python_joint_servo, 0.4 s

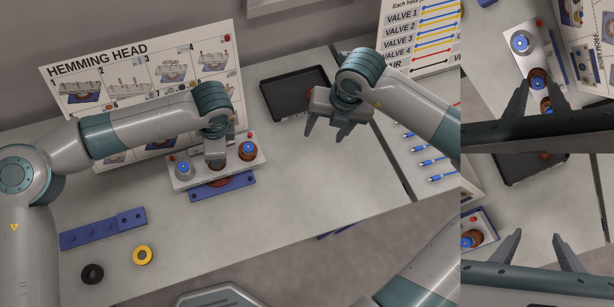R joints 115 65 -102 107 -77 98 -112, 538 -418 183, 0 0 -100, -43 -90 0, 70. L joints 106 -2 -95 83 107 -86 164, 556 -141 149, 0 0 -100, 99 -16 0, 38. Torso joints 641. Base. Camera 233 -95 959, 37 -9 -93, -24 -97 0
right.servo_j([2.015, 1.130, -1.774, 1.864, -1.338, 1.705, -1.962])
right.gripper.move(0.070)
left.servo_j([1.852, -0.034, -1.663, 1.440, 1.861, -1.507, 2.860])
left.gripper.move(0.038)
torso.move(0.641)
base.move(0.000, 0.000, 0.000)

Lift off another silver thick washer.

right.servo_j([2.016, 1.130, -1.774, 1.864, -1.337, 1.706, -1.962])
left.servo_j([1.851, -0.038, -1.688, 1.442, 1.864, -1.482, 2.858])
